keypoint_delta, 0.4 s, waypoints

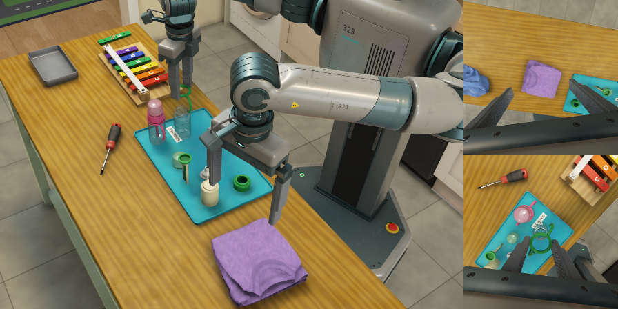R -99 828 1061, 0 100 0, 46 0 89, 50. L 53 699 584, 0 100 0, -77 0 63, 128. Camera 1002, 3 71 70, 100 -4 0

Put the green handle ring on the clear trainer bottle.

R499521500502499505498499497 L500500500500500500500500500
